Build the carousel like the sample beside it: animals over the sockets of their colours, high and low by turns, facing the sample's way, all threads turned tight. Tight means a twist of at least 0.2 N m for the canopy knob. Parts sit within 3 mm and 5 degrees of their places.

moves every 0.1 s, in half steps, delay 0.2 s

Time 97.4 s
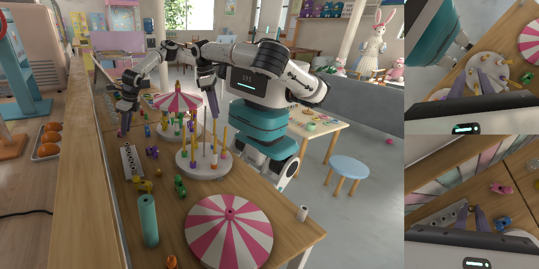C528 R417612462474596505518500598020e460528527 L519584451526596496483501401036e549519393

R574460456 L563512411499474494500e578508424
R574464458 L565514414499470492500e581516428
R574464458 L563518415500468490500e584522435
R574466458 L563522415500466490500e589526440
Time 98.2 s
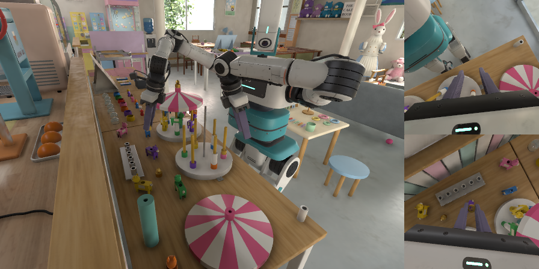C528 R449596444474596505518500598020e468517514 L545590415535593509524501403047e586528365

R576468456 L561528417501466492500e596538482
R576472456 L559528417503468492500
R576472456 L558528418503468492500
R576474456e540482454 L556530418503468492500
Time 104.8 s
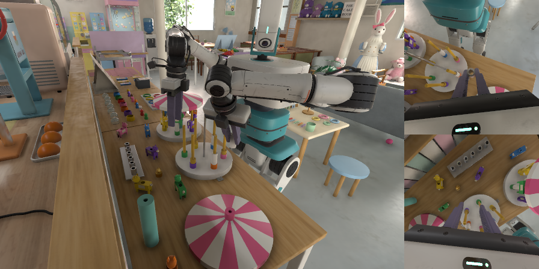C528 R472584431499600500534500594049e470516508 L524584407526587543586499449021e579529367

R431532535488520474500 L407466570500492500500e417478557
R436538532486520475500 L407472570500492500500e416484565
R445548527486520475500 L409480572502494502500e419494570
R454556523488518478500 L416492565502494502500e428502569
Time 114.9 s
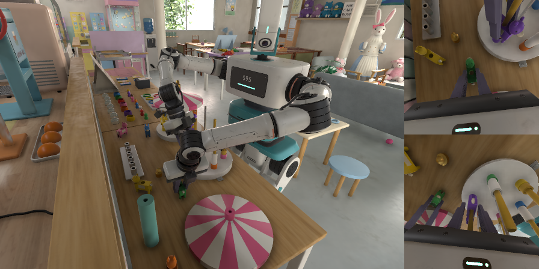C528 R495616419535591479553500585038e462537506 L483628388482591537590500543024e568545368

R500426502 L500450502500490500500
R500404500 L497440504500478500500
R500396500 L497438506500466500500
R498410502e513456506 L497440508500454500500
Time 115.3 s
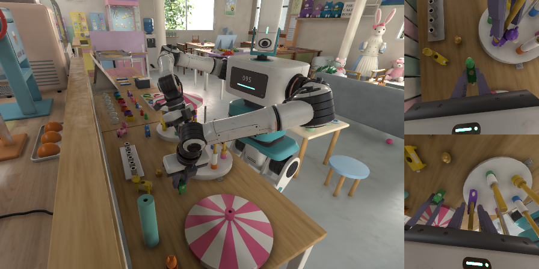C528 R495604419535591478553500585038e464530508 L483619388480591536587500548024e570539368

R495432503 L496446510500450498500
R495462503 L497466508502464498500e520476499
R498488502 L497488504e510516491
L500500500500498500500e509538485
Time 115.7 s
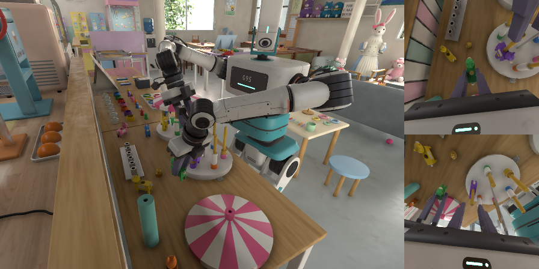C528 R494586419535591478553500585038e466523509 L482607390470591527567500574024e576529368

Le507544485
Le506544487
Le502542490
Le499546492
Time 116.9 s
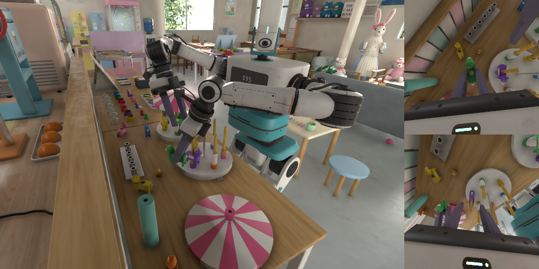C528 R477583431528593476565500576049e463523524 L481596394460591509522500598024e579536365

R417514559511540508500 L501468531502442500500
R417516561511540506500 L500470535500442498500
R417518561511540506500 L502474537500442498500
R419518561511540506500 L502476537500442500500
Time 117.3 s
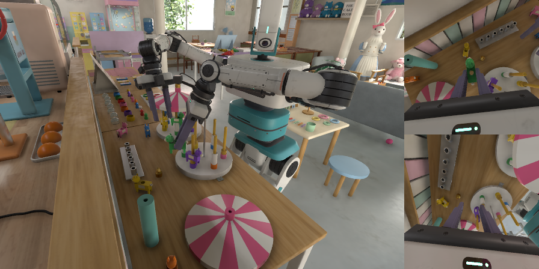C528 R459586444515596476585500553049e463521535 L481588401460591492479500598024e572527370

R419518559513540506500e504496525 L504478539500442500500
R419518559513540504500e503498517 L503480541500442500500
R419520561512540504500e502502514 L503484541500442500500
R421522562512540502500 L505486543500442500500e454468567
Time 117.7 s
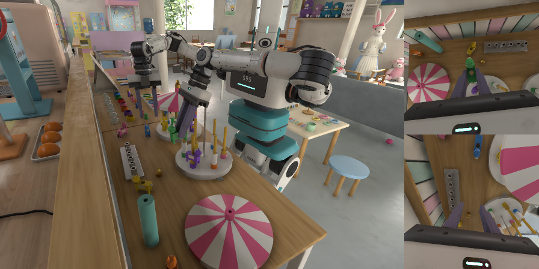C528 R441590457505598482597500525049e463521541 L482583409468591475440500580024e561518381

R423522562514540502500 L505484545500442500500e459462574
R423524562514540500500e490522498 L505484545500442502500e459470574
R423524562512540500500e487530496 L504488547500444502500e460484570
R421530562512538500500 L505492554502448500500e462494571
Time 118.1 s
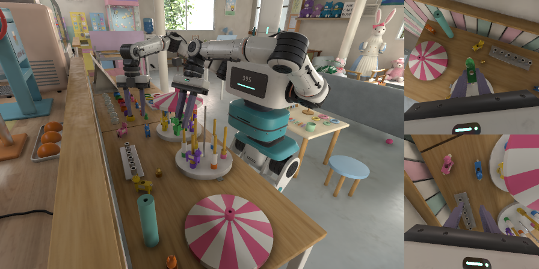C528 R424595471500600490600500495049e462524542 L483580419481591464412500547024e552511397

R423532562510532500500 L505494558502456500500
R425536558508526499500 L503500553500468500500
R433540552506518499500 L501508545500478500500
R449540538504508501500e488538486 L501518533500488500500
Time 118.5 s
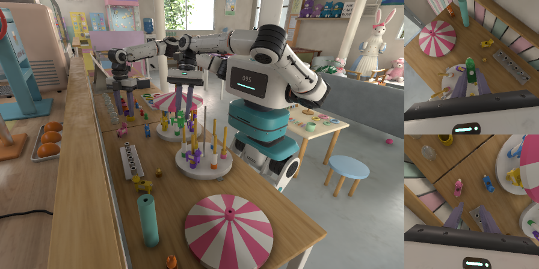C528 R407601484500600498595500469049e459531539 L484578430495591460401500513024e544511411

R468534523 L501522518500494500500
R484524512500502502500 L500518510
R493514503 L499512504
R498506500500500500500 L500506500
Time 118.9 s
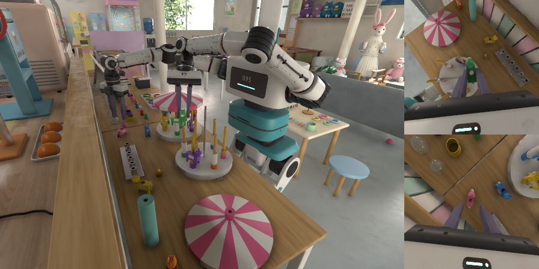C528 R397609492500600500593500463049e457537536 L484582437499591459400500504024e541513416

hold
hold
hold
hold
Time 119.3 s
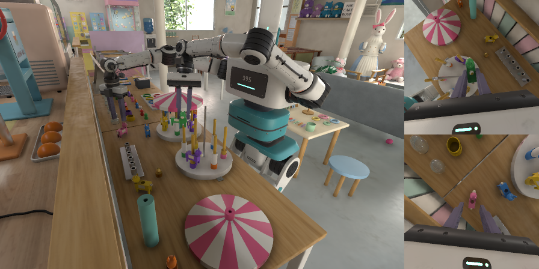C528 R397610492500600500593500463049e457537536 L484583437498591459400500504024e541513415

R502504500 L500508502
R502510500 L499516504
R502520500 L501522504
R502528500 L502524502
R502532498 L500522500
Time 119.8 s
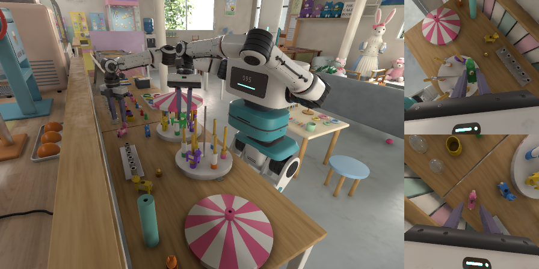C528 R397612492500600500593500463049e457538537 L484585437498591459400500504024e541514415

R502536498 L500518500
R500536500 L500524500
R500536500 L500536500
R500534500 L500552502
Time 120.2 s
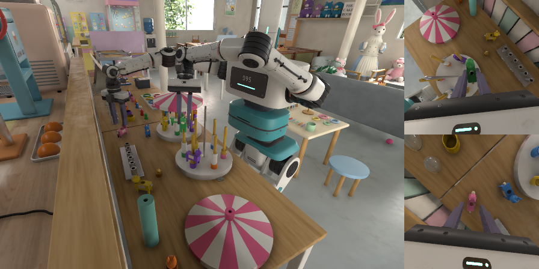C528 R398619492500600500593500463049e457541537 L484590437498591459400500504024e540516415

R500532500 L500560502
R500526500 L500558500
R500518500 L500550500
R500512500 L500536500
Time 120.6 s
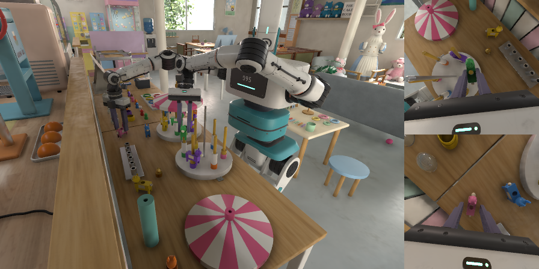C528 R398626492500600500593500463049e456544536 L484601438499591459400500504024e537521415

R500508500 L500522500
hold
hold
hold
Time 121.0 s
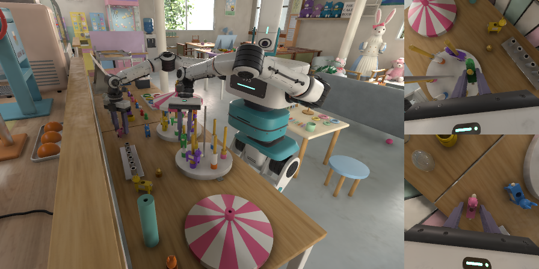C528 R398629492500600500593500463049e456545536 L484608438498591459400500504024e536524415

R500500500500500500460 L500502500500500500514
R500500500500500500460
R500500500500500500460
hold
R500500500500500500473
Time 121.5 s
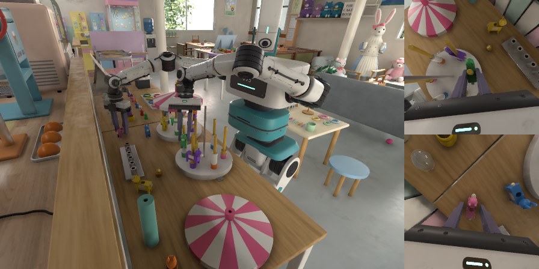C528 R398629492500600500593500463027e456545536 L484608438498591459400500504024e536524415

hold
R500492500 L500494500
R500480500 L500486500
R502456500 L500470500
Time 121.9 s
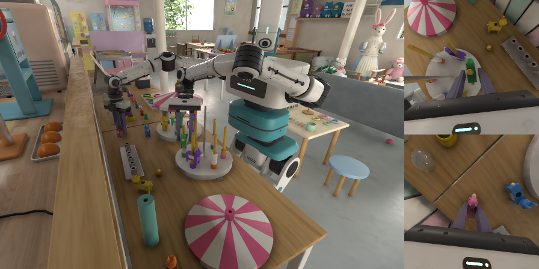C528 R398628492500600500593500463024e456545537 L484608438498591459400500504038e536524415

R506428499 L500454500
R517404497500498500500 L500436500
R533390495500496500500 L500424500
R550390494500496500500e519440534 L500426498
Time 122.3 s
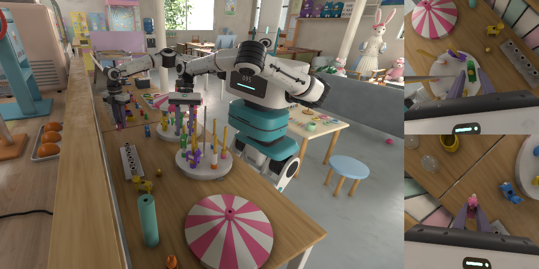C528 R399614491500600500593500463024e457538539 L484598438498591459400500504038e538519415

R566398491500494498500e521442532 L501440494
R579410489502492498500 L499454484500500500526
R591420487500492498500 L495466469500502500500
R600432482500492498500 L490472450500504500500
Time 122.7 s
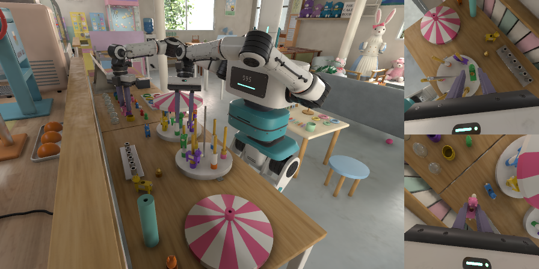C528 R413592490499600500595501468024e462526547 L484585436498591459400500504038e541514414

R607442479501492496500 L488476429498506500500
R611452476501490496500 L486482415496508499500
R614460472500490498500 L483488406496510501500
R617468469500492498500e516470501 L484492404496512501500
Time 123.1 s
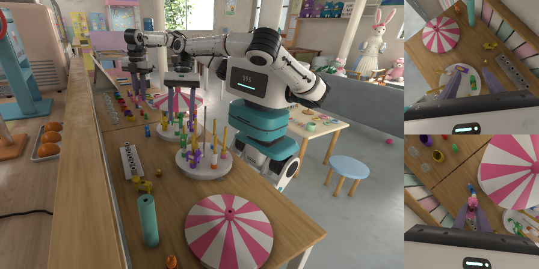C528 R435578485499600500597501474024e466520554 L481580422497591458400500508064e545512407

R618474463501492496500e514466488 L484494404496514501500
R617478457501490496500e512468478 L484498404496514501500
R615484452500490498500e512466465 L482500404496514501500
R614488448498492498500e513464456 L482500404496514501500
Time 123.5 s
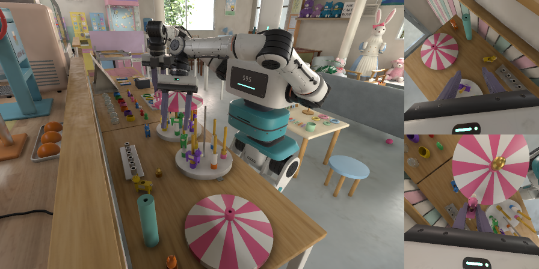C528 R460572478499600500598501480024e469513552 L478578401492590456402500518064e550513397

R613490442498492498500e513464445 L482500404496514501500
R612492438498490498500e517462432 L483502406498514502500
R608494435500490498500e521464422 L484504404498514502500
R607498431499492496500e526466417 L484504404496514501500
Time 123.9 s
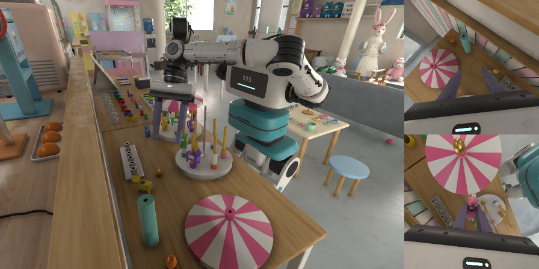C528 R484569467499600500599501487024e473505541 L474579380487589456404500528064e555517389

R604504426499492496500 L481508406496514501500
R600510425498492498500 L481510406495514503500
R600516423498492498500 L483514406495512503500
R591524428 L484518412498508502500
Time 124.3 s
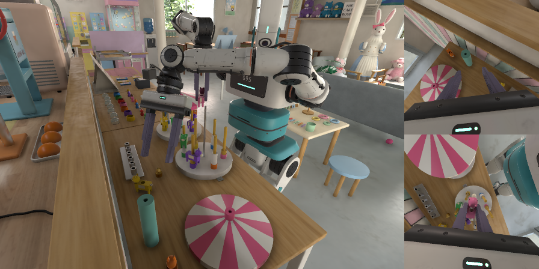C528 R506570452499600501600501493024e480498521 L470580359482588455408500538064e557521383

R577536438498498498500e541496422 L486524425498506502500
R557544453498498500500e533502439 L489526445
R536546469498498500500e517510456 L494526464
R519540483 L495522481
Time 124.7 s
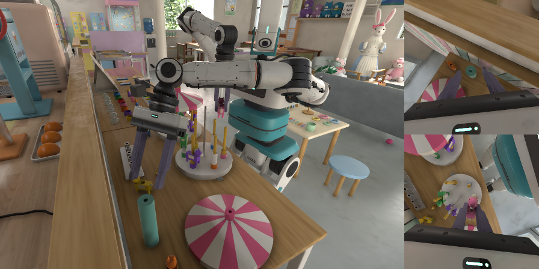C528 R523577439499600501600501496024e488497504 L467585342479587455410500543064e557528380

R507528493 L497516491
R502516498 L498508498
hold
hold
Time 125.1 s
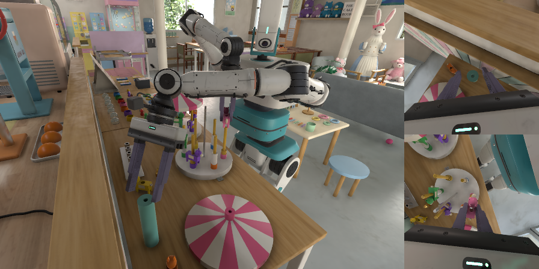C528 R526584437500600500600500496024e489499500 L467589340478587455410500543064e556530380

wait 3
R502508500 L500504500
R504516499 L500506500
R504522501 L500512500
R502522500 L500516500
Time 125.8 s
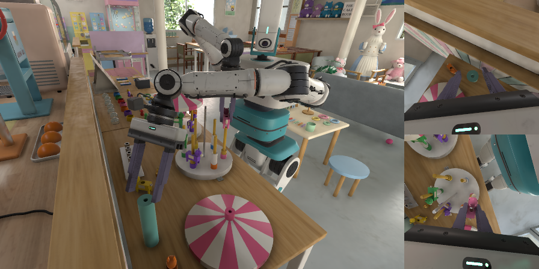C528 R526585437500600500600500496024e489500499 L467589340478586455410500543064e556530380

R500520500 L500522500
R500520500 L500526498
R500528500 L500528498
R500540500 L500526500
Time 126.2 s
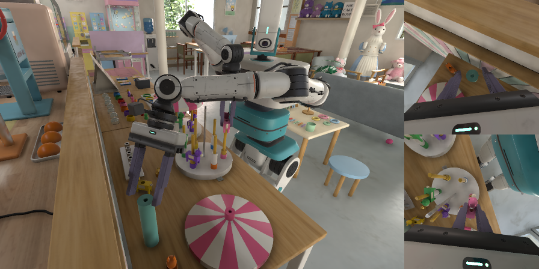C528 R526589437500600500600500496024e488501498 L467593340478586455410500543064e556532379

R500552500 L500526500
R500560500 L500524500
R500566500 L500522500
R500566502 L500518500
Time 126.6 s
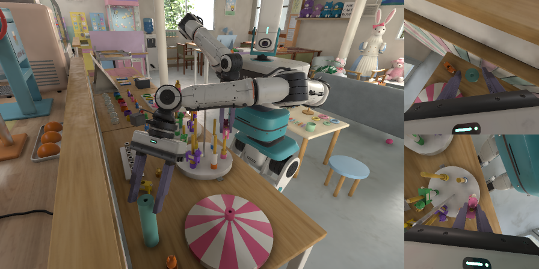C528 R526599437500600500600500496024e487505494 L467599339479586455410500543064e556535378

R500560500e504516476 L500512500
R500550500 L500508500
R500536500 L500508500
R500522500
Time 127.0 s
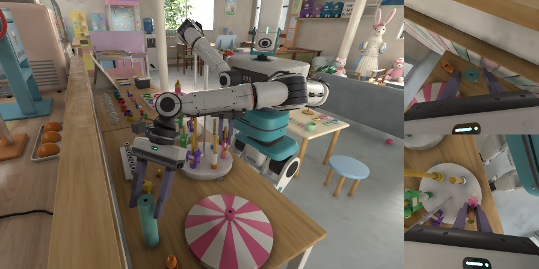C528 R526613437500600500600500496024e488509489 L467602340478586455410500543064e556536378

L500502500
hold
hold
R500502500500500500514 L500500500500500500460
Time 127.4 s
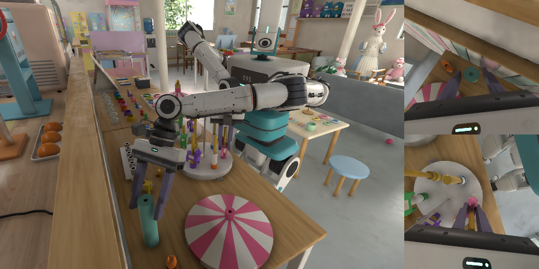C528 R526617437500600500600500496024e488510488 L467603340478586455410500543064e556536378

L500500500500500500460
L500500500500500500460
hold
L500500500500500500460
L500500500500500500490
R500492500 L500500500500500500490
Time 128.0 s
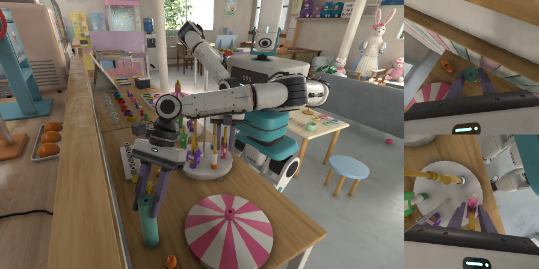C528 R526617437500600500600500496038e488510488 L467603340478586455410500543039e556536378

R500480500 L500500500500500500490
R500458500
R500432500
R500408500 L500496500
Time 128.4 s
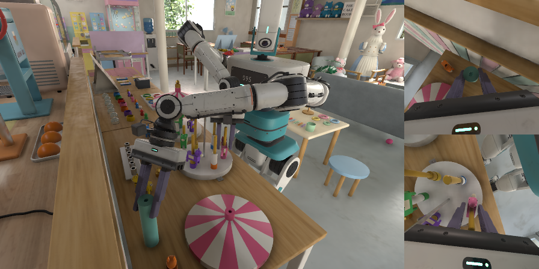C528 R526614437500600500600500496038e488508490 L467603340478586455410500543039e556536378

R500392500 L500492500
R498384500502502500511 L500480500
R494386499504506501500 L504466503
R485398495504512501500e516472525 L509454506
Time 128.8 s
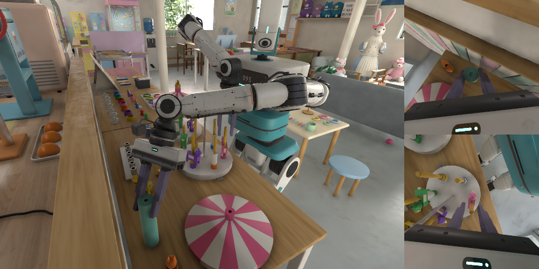C528 R526593437500600500600500496038e488501498 L467602340479586455410500543039e556535378

R473410493504518501500e517476519 L519444509500502500500
R459424491506524499500 L528440517
R447438487508530499500 L536440524500502500500
R436452485510538500500 L546444528500502498500
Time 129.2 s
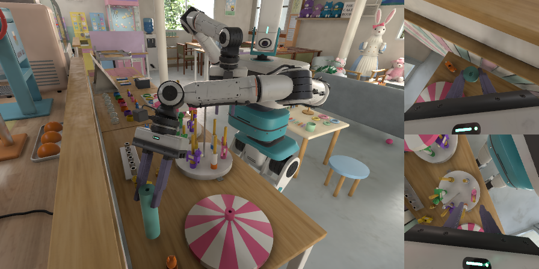C528 R522571436500600502599500486049e491496502 L470592341478586455410500544039e561529377

R426464484510544500500 L552446531502504498500e553458489
R422478483510548500500 L553448533502504500500
R419488485512548498500 L553450535500504500500
R419498486513550496500 L553454537500504498500
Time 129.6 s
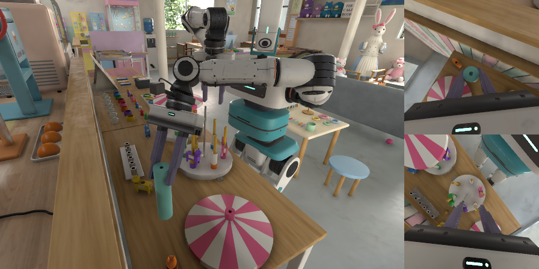C528 R507561432503600509590501457049e491498499 L480580347477586455411500546039e572520374

R417504488511550496500 L554456539500506498500
R418512490509550495500 L554456543
R420516493509550495500 L553456547500504500500
R421520499509550495500 L549458549500506498500
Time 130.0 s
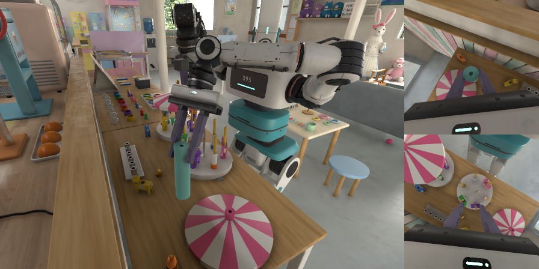C528 R489561429512598516568504427049e488505493 L491569356475586456413500549039e583515372

R422526503507550493500 L546458550502506498500
R425530510506550491500 L543460556502504498500e533474510
R429534514506550491500 L539460559500504500500
R431536523506550491500 L534460562500504500500
